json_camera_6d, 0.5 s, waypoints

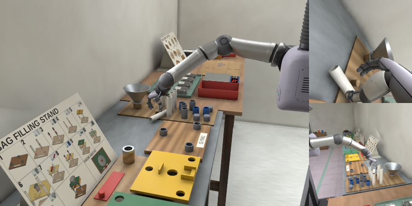R 7 27 1440, 18 82 54, -75 -24 61, 46, tips 12 10 104, 20 68 105, 5 68 105, -8 34 55. Base. Camera 617, -1 -93 -37
{"arm": {"position": [0.007, 0.027, 1.440], "rotation": [-0.635, 0.514, -0.577, -0.752, -0.239, 0.615], "gripper": 0.046, "thumb": [0.012, 0.010, 0.104], "index": [0.020, 0.068, 0.105], "middle": [0.005, 0.068, 0.105], "ring": [-0.008, 0.034, 0.055]}, "base": [0.000, 0.000, 0.000]}

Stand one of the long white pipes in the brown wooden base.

{"arm": {"position": [0.008, 0.055, 1.452], "rotation": [-0.633, 0.513, -0.579, -0.753, -0.236, 0.614], "gripper": 0.034, "thumb": [0.012, 0.016, 0.104], "index": [0.020, 0.061, 0.105], "middle": [0.005, 0.062, 0.105], "ring": [-0.008, 0.034, 0.055]}, "base": [0.000, 0.000, 0.000]}
